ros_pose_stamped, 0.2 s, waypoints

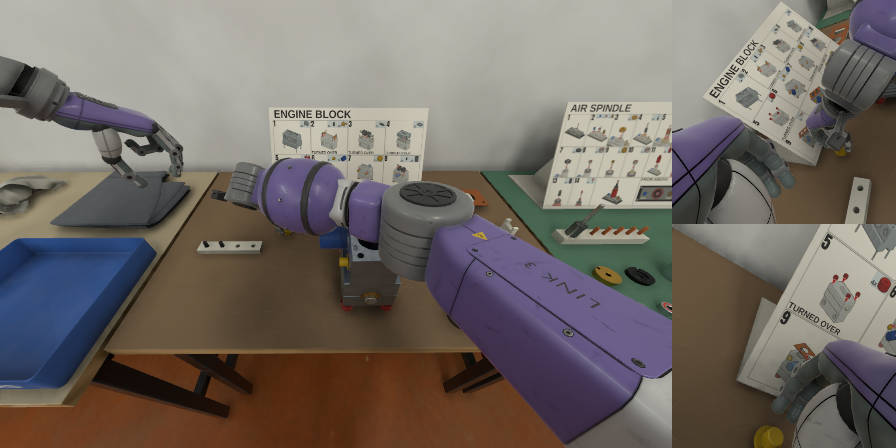R 611 136 838, 0 0 -100, 96 -26 0, 35, tips 14 22 124, 24 72 125, 7 72 125, -10 40 66. L 533 323 1042, 0 0 -100, -71 71 0, 38, tips 15 -20 124, 24 -73 125, 6 -73 125, -10 -40 66. Base. Head 0 45. Camera 182 0 1265, 71 0 -71, 0 -100 0
right_pose: {position: {x: 0.6110, y: 0.1364, z: 0.8377}, orientation: {x: 0.795, y: 0.607, z: -0.001, w: 0.001}}
right_gripper: {position: 0.0347}
right_thumb: {thumb_x: 0.0144, thumb_y: 0.0222, thumb_z: 0.1243}
right_index: {index_x: 0.0240, index_y: 0.0718, index_z: 0.1251}
right_middle: {middle_x: 0.0065, middle_y: 0.0721, middle_z: 0.1253}
right_ring: {ring_x: -0.0099, ring_y: 0.0403, ring_z: 0.0659}
left_pose: {position: {x: 0.5326, y: 0.3230, z: 1.0423}, orientation: {x: -0.384, y: 0.923, z: 0.001, w: 0.000}}
left_gripper: {position: 0.0382}
left_thumb: {thumb_x: 0.0151, thumb_y: -0.0201, thumb_z: 0.1243}
left_index: {index_x: 0.0236, index_y: -0.0732, index_z: 0.1254}
left_middle: {middle_x: 0.0062, middle_y: -0.0735, middle_z: 0.1251}
left_ring: {ring_x: -0.0099, ring_y: -0.0402, ring_z: 0.0664}
base: {forward: 0.0000, left: 0.0000, turn_left: 0.000}
head: {pan: 0.000, tilt: 0.785}

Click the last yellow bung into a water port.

right_pose: {position: {x: 0.6111, y: 0.1364, z: 0.8287}, orientation: {x: 0.796, y: 0.605, z: 0.000, w: 0.001}}
right_gripper: {position: 0.0343}
right_thumb: {thumb_x: 0.0145, thumb_y: 0.0222, thumb_z: 0.1243}
right_middle: {middle_x: 0.0065, middle_y: 0.0719, middle_z: 0.1251}
right_ring: {ring_x: -0.0099, ring_y: 0.0406, ring_z: 0.0653}
left_pose: {position: {x: 0.5326, y: 0.3229, z: 1.0424}, orientation: {x: -0.384, y: 0.923, z: 0.001, w: 0.000}}
left_gripper: {position: 0.0380}
left_thumb: {thumb_x: 0.0152, thumb_y: -0.0208, thumb_z: 0.1242}
left_index: {index_x: 0.0236, index_y: -0.0726, index_z: 0.1254}
left_middle: {middle_x: 0.0062, middle_y: -0.0739, middle_z: 0.1254}
left_ring: {ring_x: -0.0099, ring_y: -0.0402, ring_z: 0.0665}
head: {pan: 0.000, tilt: 0.783}
